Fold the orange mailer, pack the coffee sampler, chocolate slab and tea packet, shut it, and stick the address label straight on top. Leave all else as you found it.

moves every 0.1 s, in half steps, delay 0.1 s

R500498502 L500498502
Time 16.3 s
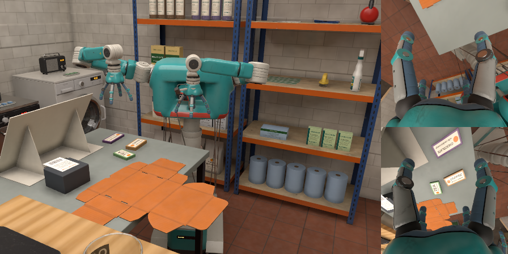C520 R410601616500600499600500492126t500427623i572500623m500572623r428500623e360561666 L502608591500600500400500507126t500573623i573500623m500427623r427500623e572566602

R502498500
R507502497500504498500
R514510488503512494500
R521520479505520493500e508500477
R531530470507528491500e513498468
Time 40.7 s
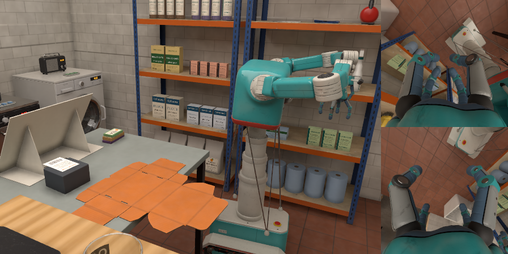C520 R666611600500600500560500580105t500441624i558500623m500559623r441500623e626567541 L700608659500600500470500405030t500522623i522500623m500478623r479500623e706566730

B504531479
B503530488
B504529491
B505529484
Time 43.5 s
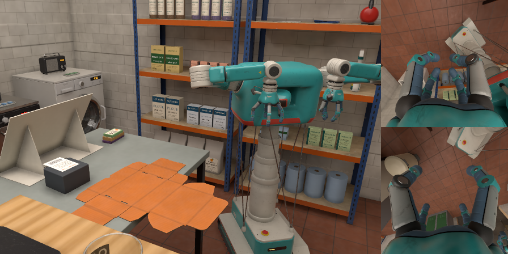C520 R579611577500600500599500485105t500441624i558500623m500559623r441500623e507567584 L647608573500600500402500483030t500522623i522500623m500478623r479500623e712566601

B509476435
R498498500 B508473435
B508470436
B508467436
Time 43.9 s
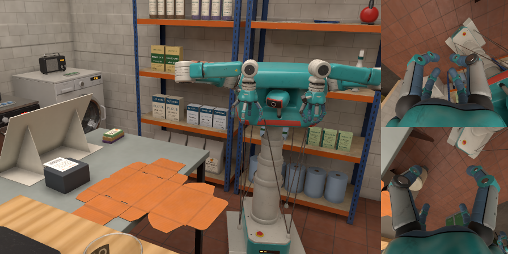C520 R558611583500600500591500459105t500441624i558500623m500559623r441500623e491567609 L623608563500600500400500509030t500522623i522500623m500478623r479500623e693566573

B508464436
B508461436
B507458438
B507455440
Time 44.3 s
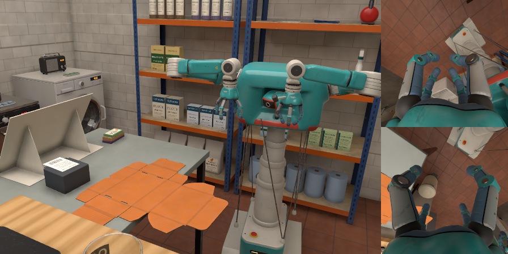C520 R540611594500600500578500438105t500441624i558500623m500559623r441500623e482567636 L598608558500600500406500534030t500522623i522500623m500478623r479500623e668566550

B507452441
B506449443
B505447445
B506444449
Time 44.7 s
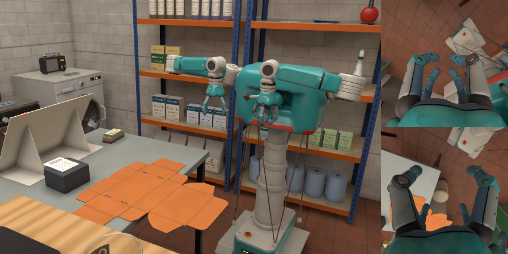C520 R524611610500600500559500419105t500441624i558500623m500559623r441500623e480567669 L570608559500600500418500558030t500522623i522500623m500478623r479500623e632566532

B508441451
B510438453
B512436455
B513434458
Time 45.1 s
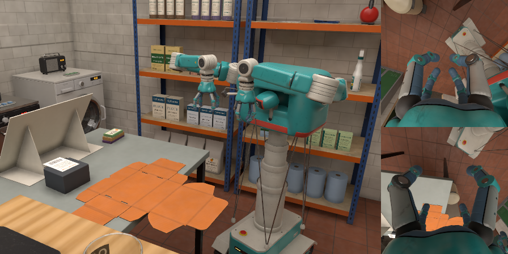C520 R516611626500600500541500409105t500441624i558500623m500559623r441500623e485567692 L551608567500600500432500573030t500522623i522500623m500478623r479500623e606566526

B513433461
B513431465
B512429469
B511428473
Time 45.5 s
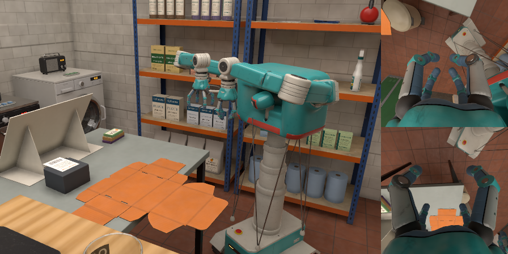C520 R511611637500600500526500403105t500441624i558500623m500559623r441500623e489567705 L536608573500600500444500583030t500522623i522500623m500478623r479500623e588566525

B510426477
B510424481
B509423484
B508422488
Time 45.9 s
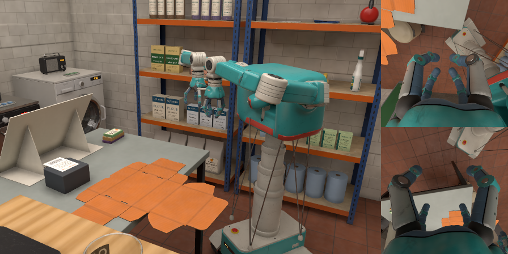C520 R507611648500600500511500401105t500441624i558500623m500559623r441500623e496567720 L522608582500600500457500590030t500522623i522500623m500478623r479500623e564566526

B507421493
B506419498
B504418502
B503417506
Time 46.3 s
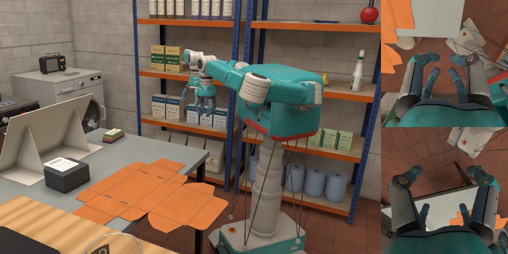C520 R505611654500600500503500400105t500441624i558500623m500559623r441500623e500567726 L515608587500600500465500594030t500522623i522500623m500478623r479500623e554566528

B503417508
B502417509
hold
hold
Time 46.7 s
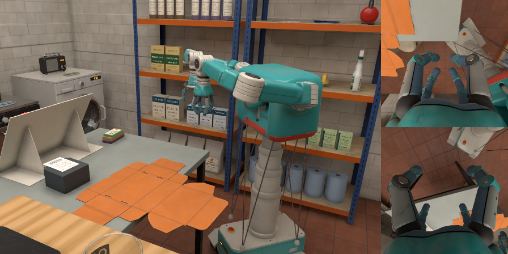C520 R504611655500600500502500400105t500441624i558500623m500559623r441500623e500567727 L513608588500600500466500594030t500522623i522500623m500478623r479500623e552566528

hold
hold
hold
hold
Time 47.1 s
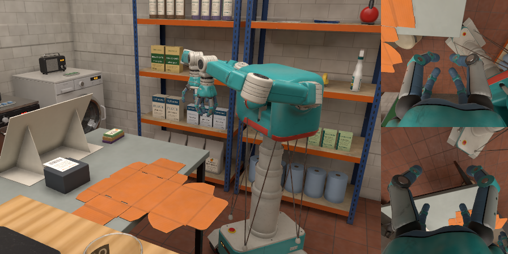C520 R506611656500600500501500400105t500441624i558500623m500559623r441500623e502567729 L514608589500600500467500594030t500522623i522500623m500478623r479500623e551566529

hold
R502496498
hold
hold
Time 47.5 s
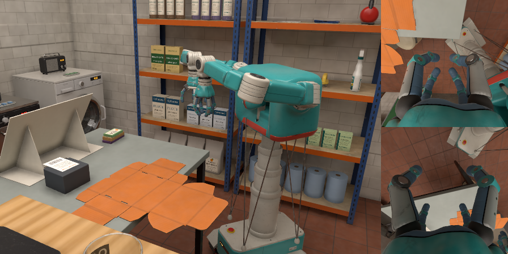C520 R503611650500600500508500400105t500441624i558500623m500559623r441500623e495567721 L516608583500600500460500592030t500522623i522500623m500478623r479500623e558566526

R499498504 L499496504 B504500502
B512500519
B519500531
B520499522
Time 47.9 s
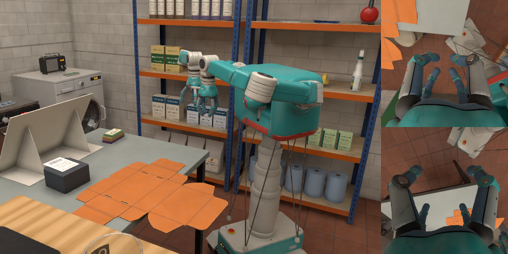C520 R502611647500600500510500401105t500441624i558500623m500559623r441500623e492567718 L517607580500600500458500591030t500522623i522500623m500478623r479500623e560566524

L497496508 B512499536
R507496495
R510494500
hold
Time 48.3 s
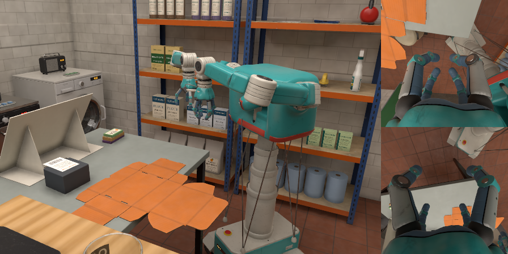C520 R497611640500600500515500401105t500441624i558500623m500559623r441500623e483567711 L514608574500600500454500589030t500522623i522500623m500478623r479500623e561566521

hold
hold
hold
hold
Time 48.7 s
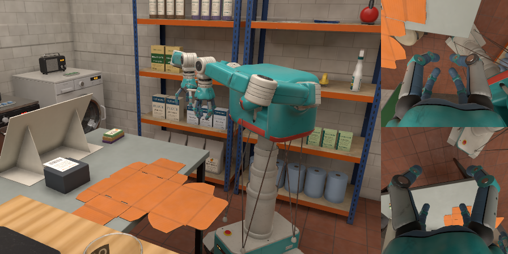C520 R497611640500600500515500401105t500441624i558500623m500559623r441500623e483567711 L514608574500600500454500589030t500522623i522500623m500478623r479500623e560566521

hold
hold
R496502501489506492500t500504500i498500500m500497500r503500500 L522508459509486507500 B500500500
R491508503478512485500t500512500i489500500m500489500r511500500 L541518417518470513500
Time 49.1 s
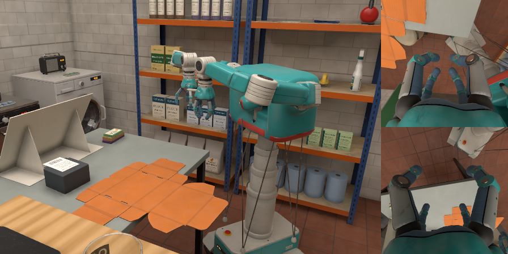C520 R497611641500600500515500401105t500441624i558500623m500559623r441500623e483567711 L514608574500600500454500589030t500522623i522500623m500478623r479500623e560566521

R490510500472514482500m500489500r512500500 L552524395522464515500
R490510500473512480500t500508500i489500500m500489500r511500500 L552524399522464515500
R487512504473514480500t500504500i489500500m500489500r512500500 L549522400522464515500
R488512502473514480500t500503500i488500500m500488500r512500500 L549522400522466515500
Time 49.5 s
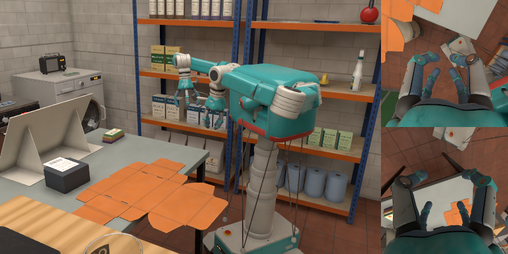C520 R494614640512598481505481402083t500452624i548500623m500548623r452500623e486572722 L523613555488598513435482574030t500522623i522500623m500478623r479500623e582573501

R490510500475514480500t500505500i488500500m500488500r512500500 L550524398520466515500
R488510502474514482500t500507500i488500500m500488500r512500500 L549524400520464515500
R488514502472514482500t500511500i489500500m500489500r511500500 L549524400522464515500
R490514502472514482500t500512500i494500500m500494500r506500500 L549524400522466515500e631478505
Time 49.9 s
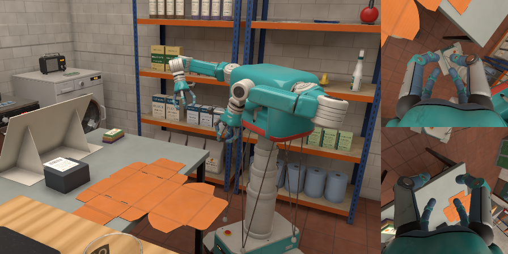C520 R491617640524588458489460409060t500459624i533500624m500533624r468500623e492578735 L534619531470592524421462547030t500522623i522500623m500478623r479500623e621576491

R490514502473514480500t500510499i498500499r502500499 L550524398520464515500
R488516500473514480500t500505498i492500498m500492498r508500498 L549524400522464513500
R488520500474512482500t500504500i498500500m500498500r501500500 L549526400522466515500
R488524502474512482500t500503499i497500499m500496498r503500499 L547524400520466515500
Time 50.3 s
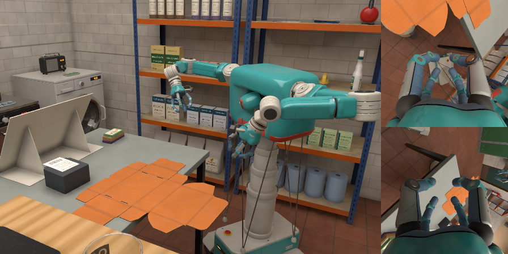C520 R489620640530575441475447419044t500470623i527500623m500527623r473500623e495582740 L543624512455585528417449522030t500522623i522500623m500478623r479500623e638571493

R490526502474514482500t500506499i493500498m500493498r507500498 L547522404518466515500
R492530501476514482500t500501500i501500500m500502500r498500500 L544522410518466513500
R490538500476512482500i503500501r497500501e514538514 L546524408520466513500
R490546500476512482500 L547526404522466515500
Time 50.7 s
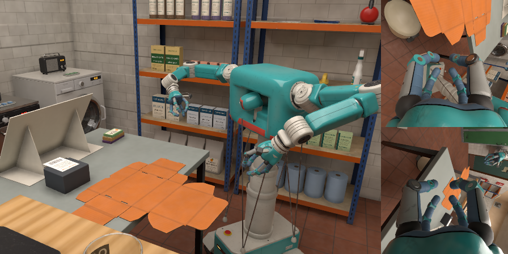C520 R487626640532559426460437433034t500475622i522500622m500522622r478500622e500589745 L552629491440575527421439493030t500522623i522500623m500478623r479500623e649565498

R492554501480510487500 L549526402522466517500
R496558501485508490500m500501501 L547524406520466517500
R498552500491506493500 L536526420520470517500
R498542500493504495500 L525530441519476519500
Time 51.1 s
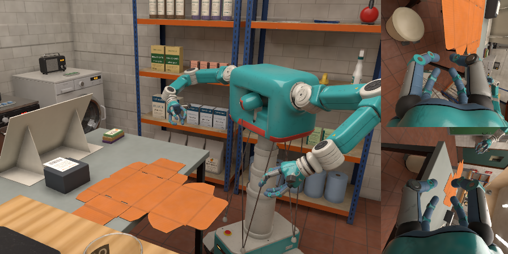C520 R485637640532543416449433446040t500473623i526500623m500527623r474500623e503600747 L562635470425563520434434465030t500522623i522500623m500478623r479500623e651566499

R498534500494502497500 L510534463517482523500
R500534502496502497500 L496542483516488527500e484552483
R498542500495504495500 L477558503518492539500e479584481
R498550500493504495500 L466568513521492548500
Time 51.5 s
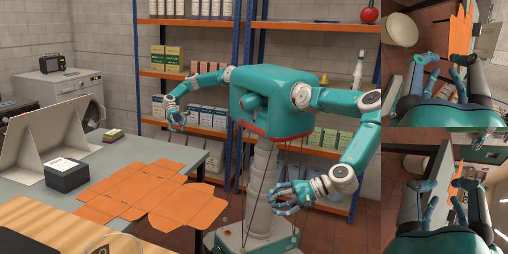C520 R484646640531538413446432451040t500473623i526500623m500527623r474500623e504608746 L564643461414548517451431447030t500522623i522500623m500478623r479500623e649575496

R500534500494502497500 L478550511515494535500
L493514503
R500498502 L500496502
hold
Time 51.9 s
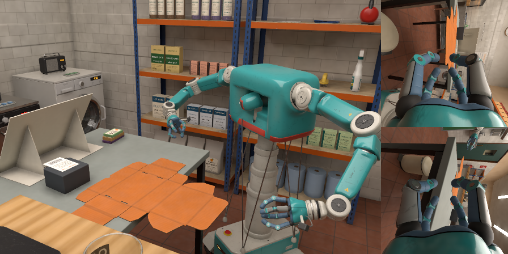C520 R484653639530534411443431454040t500473623i526500623m500527623r474500623e506614745 L559652462405524518470427438030t500522623i522500623m500478623r479500623e646592494

hold
hold
B500500496
B500500484
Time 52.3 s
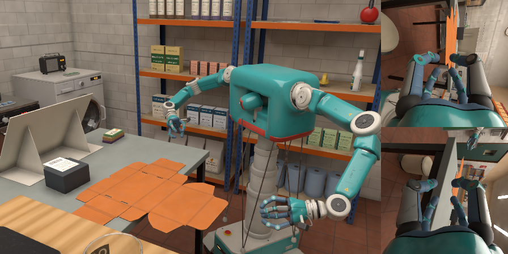C520 R484653640530534411443432454040t500473623i526500623m500527623r474500623e506614745 L559652462405524518470427438030t500522623i522500623m500478623r479500623e646592494

B500500472
L498496502 B500499471
R502498502 B500498483
R500498500 L502498498
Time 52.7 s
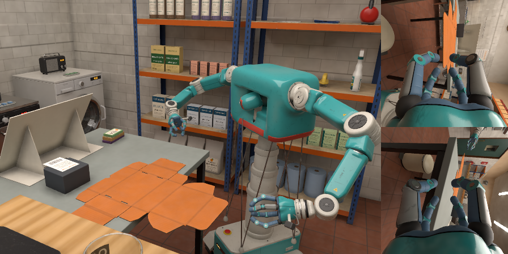C520 R485653646525534410441431458040t500473623i526500623m500527623r474500623e513614750 L550652465406524523467427440030t500522623i522500623m500478623r479500623e638592491

hold
hold
L500498502
hold
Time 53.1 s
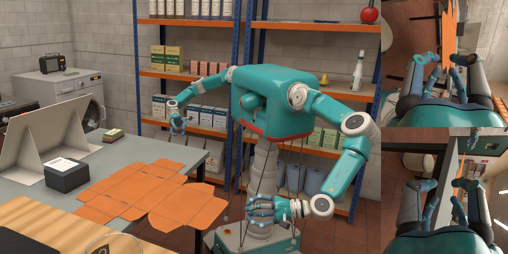C520 R485653647524534409440431458040t500473623i526500623m500527623r474500623e514614750 L548652465406524524466427441030t500522623i522500623m500478623r479500623e637591491

hold
hold
L476514513506500511500 B500500500
L450530525513500524500
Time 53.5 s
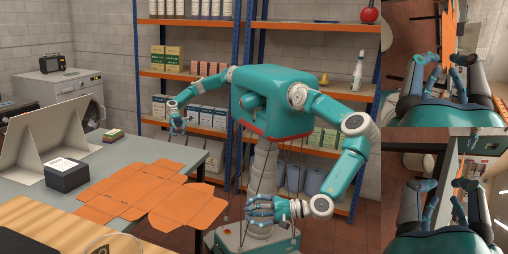C520 R485653647524534409440432458040t500473623i526500623m500527623r474500623e514614750 L548652465406524524466427441030t500522623i522500623m500478623r479500623e637591491

L439536531516502529500
L439532531514500528500
L443520532509500518500
L447508532505500507500
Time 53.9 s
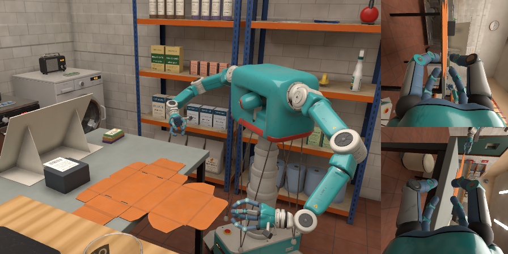C520 R485653647524534409440432458040t500473623i526500623m500527623r474500623e514614750 L536658471404504526479429433030t500522623i522500623m500478623r479500623e629609492

L449498531
L453498529
L471496516
L491496507
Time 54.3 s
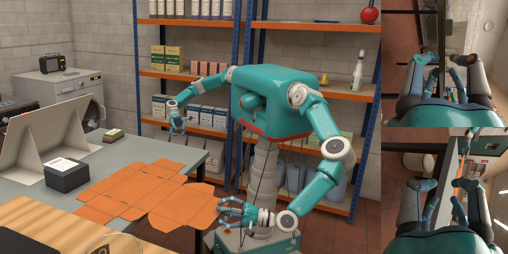C520 R485653647524534409440432458040t500473623i526500623m500527623r474500623e514614750 L525660477404500526481430432030t500522623i522500623m500478623r479500623e623614494

hold
L502498500t500496500i496500500m500505500r504500500
Lt500495500i495500500r505500500
Lt500495500i495500500m500506500r505500500
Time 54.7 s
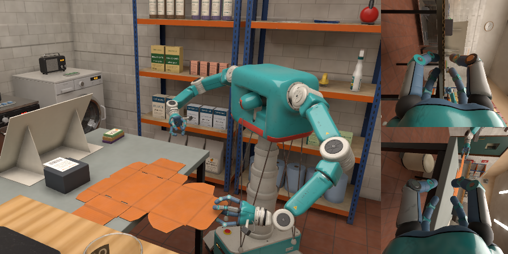C520 R485653647524534409440432458040t500473623i526500623m500527623r474500623e514614750 L523660478403500526481430432028t500521623i521500623m500479623r479500623e623614494

Lt500495500i494500500m500506500r506500500
Lt500495500i494500500m500506500r506500500
Lt500495500i494500500m500506500r506500500
Lt500495500i494500500m500506500r506500500
